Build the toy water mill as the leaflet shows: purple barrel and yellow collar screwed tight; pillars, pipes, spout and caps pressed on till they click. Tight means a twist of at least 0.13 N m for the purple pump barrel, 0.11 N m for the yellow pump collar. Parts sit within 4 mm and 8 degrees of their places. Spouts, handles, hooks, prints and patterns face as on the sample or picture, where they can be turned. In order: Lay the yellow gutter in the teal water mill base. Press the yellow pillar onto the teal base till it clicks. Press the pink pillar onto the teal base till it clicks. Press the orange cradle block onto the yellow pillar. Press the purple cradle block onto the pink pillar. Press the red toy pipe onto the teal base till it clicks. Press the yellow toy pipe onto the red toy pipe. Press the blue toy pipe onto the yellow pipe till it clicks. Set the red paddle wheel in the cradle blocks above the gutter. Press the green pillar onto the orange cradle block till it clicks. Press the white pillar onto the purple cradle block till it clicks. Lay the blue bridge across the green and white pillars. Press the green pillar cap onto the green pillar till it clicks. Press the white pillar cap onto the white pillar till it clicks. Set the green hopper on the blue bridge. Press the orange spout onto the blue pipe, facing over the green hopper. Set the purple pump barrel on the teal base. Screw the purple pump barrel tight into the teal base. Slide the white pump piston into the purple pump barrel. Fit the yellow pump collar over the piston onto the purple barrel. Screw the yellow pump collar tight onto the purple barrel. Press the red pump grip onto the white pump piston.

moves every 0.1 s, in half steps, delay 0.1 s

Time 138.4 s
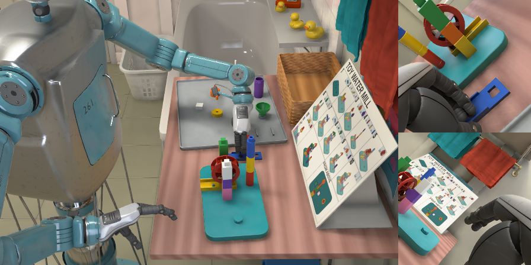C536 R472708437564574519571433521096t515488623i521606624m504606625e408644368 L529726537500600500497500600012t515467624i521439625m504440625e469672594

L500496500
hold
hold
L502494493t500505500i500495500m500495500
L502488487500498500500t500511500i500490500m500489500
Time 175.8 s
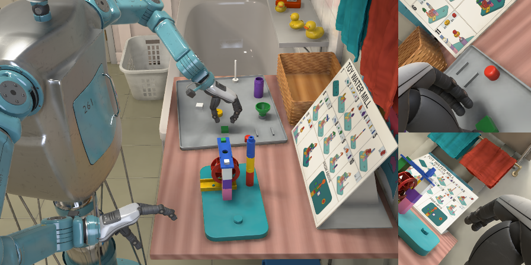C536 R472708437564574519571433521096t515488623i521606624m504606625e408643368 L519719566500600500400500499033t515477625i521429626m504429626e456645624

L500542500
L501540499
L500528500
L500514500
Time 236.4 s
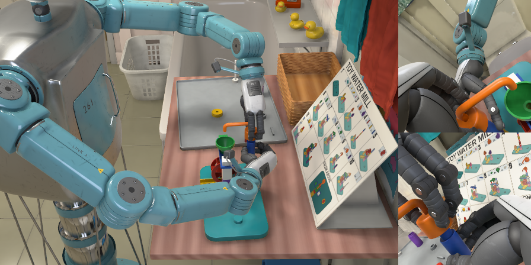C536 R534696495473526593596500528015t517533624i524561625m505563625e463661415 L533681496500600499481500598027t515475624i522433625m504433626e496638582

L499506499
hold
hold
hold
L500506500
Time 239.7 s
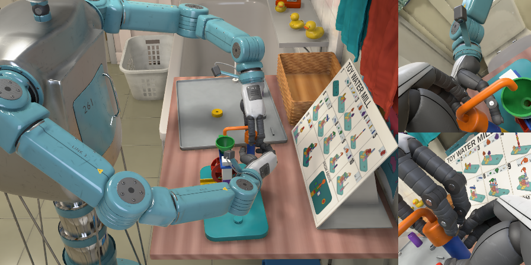C536 R534696495473526593596500528029t517525624i524569625m505570625e463661414 L533684496500600500481500598041t515482625i522426626m504426626e495639582

R510488464m500499501 L500490500t500498500e503484503
R512488462t499499501 L500490500e503484503
R510488464 L499490501e501494501
R509490471i500499500 L499492501
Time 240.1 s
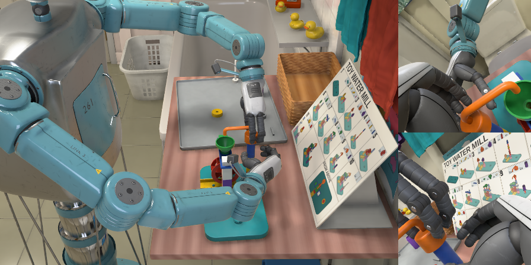C536 R537693487473526593596500528037t516521624i521573625m505573626e463659411 L533681496500600500481500598043t515482625i521425626m504424626e496637582

R505494482 L500494500
hold
hold
hold
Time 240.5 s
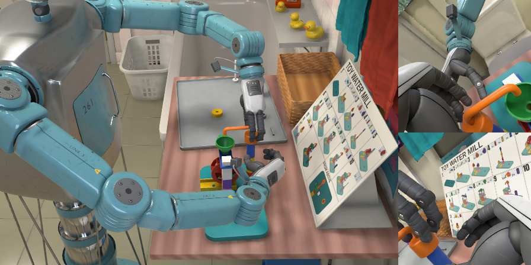C536 R537692484473526593596500528036t516521625i521572625m505573626e463658410 L533680496500600500481500598042t515482625i521425626m504424626e496637582

R503494476 L500476500m500501500
R501488450497502497500 L501454507500498500500
R491484430487508485500 L506448540500490500500
R472484423474512475500 L511458576500482500500
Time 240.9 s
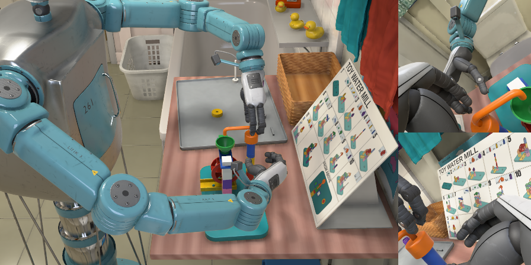C536 R538691477475528593596499526036t516521625i521572625m505573626e462657407 L534674497500600500480500598042t515482625i521425626m504425626e496635582

R450486424465516470500 L517482606500476500500
R434492430461518465500 L518508619501472501500
R420500435462516464500 L519526623501472501500e449498584
R407504441462516464500 L520530621500472500500e446498575
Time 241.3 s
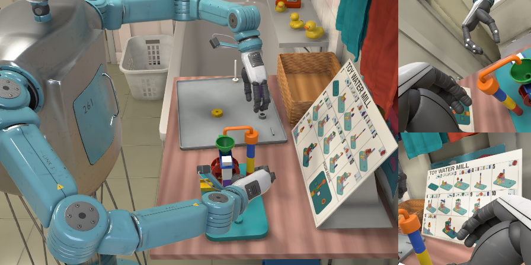C536 R526690459499558582596479516036t516521625i521572625m505573626e443648381 L538673523500600500460500592042t515482625i521425626m504425626e487632602

R395510446462516464500 L519534620500472500500e444500569
R389514451462516464500 L519534620500472500500e444500561
R386522457464516465500 L519538620501474501500e449496551
R386528463462516464500 L520538619500474500500e451496544
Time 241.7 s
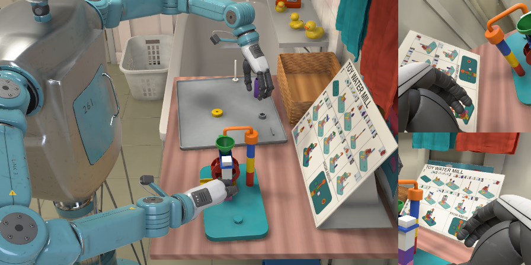C536 R507693448523574564591460513036t516521625i521572625m505573626e427641371 L541679545500600500445500583042t515482625i521425626m504425626e478633613

R386536468461516465500 L520540619500472500500
R390540473462518467500 L518540619501472499500
R402542478465518467500 L518540619501472499500
R417544483466514468500e480520505 L519542617500472500500
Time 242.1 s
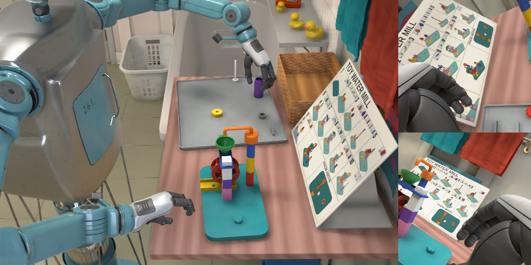C536 R482702439552579534579441516036t515521625i521572625m505573626e406639367 L545689573500600500427500569042t515482625i521425626m504425626e465632622

R437538489474512475500 L520542619500472500500
R459530494481508482500 L522542617500474500500
R479518497489504491500 L519542617501474499500
L518542613503474500500
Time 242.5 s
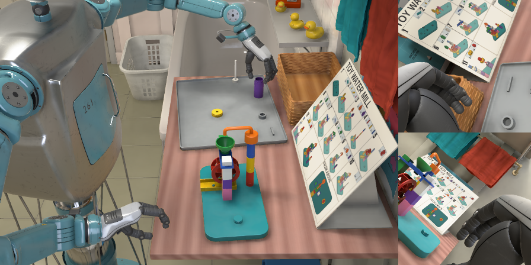C536 R472708437564574519571433521036t515521625i521572625m505573626e406644368 L549697598500600499415500553042t515482625i521425626m504425626e462633624

L516538601501476501500
L515534586500480500500
L511526566501484499500
L507518544501488499500
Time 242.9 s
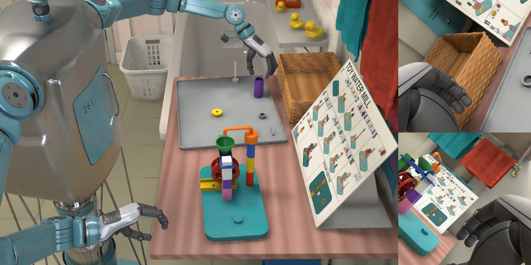C536 R472708437564574519571433521036t515521625i521572625m505573626e406644368 L552704616500600499409500541042t515482625i521425626m504425626e463636623

L504508523
hold
L500500500
hold
hold
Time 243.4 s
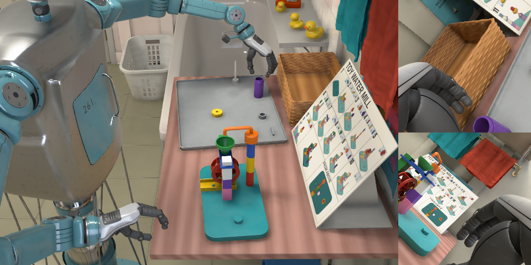C536 R472708437564574519571433521036t515521625i521572625m505573626e406644368 L553706620500600500407500538042t515482625i521425626m504425626e464637622

L499514499
L497528500
L499536499
L500536500
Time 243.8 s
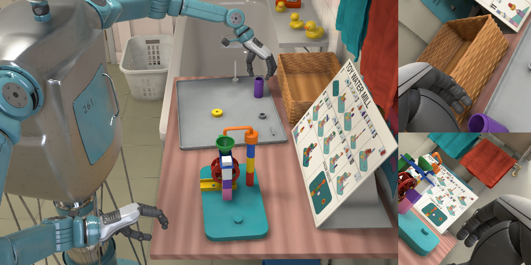C536 R472708437564574519571433521036t515521625i521572625m505573626e406644368 L552709620500600500407500538042t515482625i521425626m504425626e464638622

L500530500
L500524500
L500512500
hold
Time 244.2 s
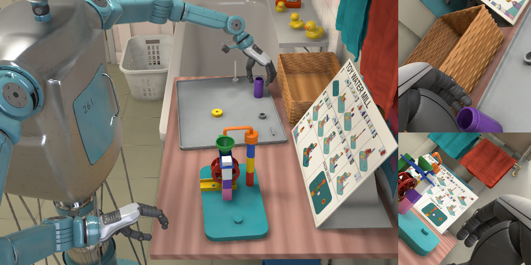C536 R472708437564574519571433521036t515521625i521572625m505573626e406644368 L552715620500600500407500538042t515482625i521425626m504425626e465642620

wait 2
Lt500494500i500506500m500506500
hold
Lt500494500i500506500m500506500
Lt500495500i500507500m500506500
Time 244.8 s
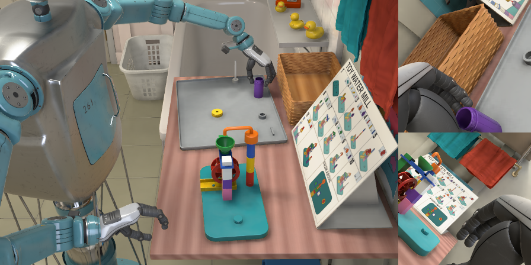C536 R472708437564574519571433521036t515521625i521572625m505573626e406644368 L552715620500600500407500538034t515478625i521429626m504430626e465642620

Lt500494500i500507500m500506500
Lt500498499i500502499m500501499
Lt501491497i500505498m500502498
Lt501483495i500508497m501504498
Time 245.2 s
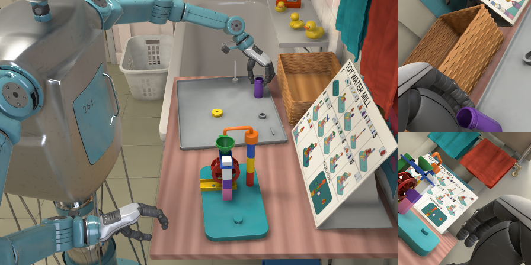C536 R472708437564574519571433521036t515521625i521572625m505573626e406644368 L552715620500600500407500538029t515477625i521433626m504433626e465642620

Lt501479494i499512496m501506498
Lt501481495
L501486499m500507498e501486504
L502462496
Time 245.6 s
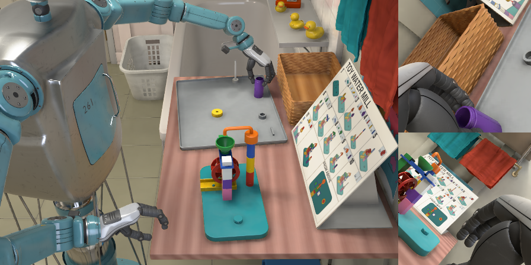C536 R472708437564574519571433521036t515521625i521572625m505573626e406644368 L552715620500600500407500538026t515474624i521434625m504433625e465642620

L511432479500496500500
L524412452500492500500
L537410424500486500500
L545422403500484500500
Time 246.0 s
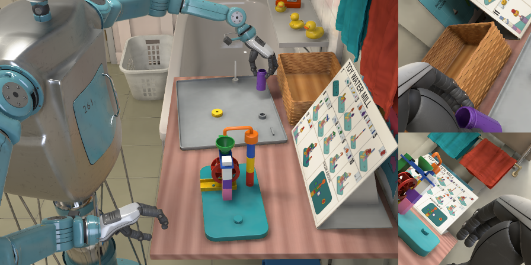C536 R472708437564574519571433521036t515521625i521572625m505573626e406644368 L555703615500600500406500535026t515474624i521434625m504433625e465636622

L547440388499482501500
L545452379499480501500
L541462375500478500500
L535470372499476499500e555494451
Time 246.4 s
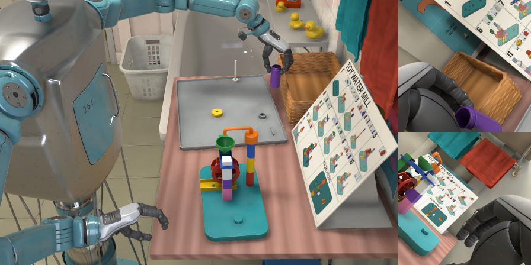C536 R472708437564574519571433521036t515521625i521572625m505573626e406644368 L564689592499600500403499523026t515474624i521434625m504433625e472633617

L527478368499476499500
L520484367500476500500
L513490365500474500500
L505494364500474500500
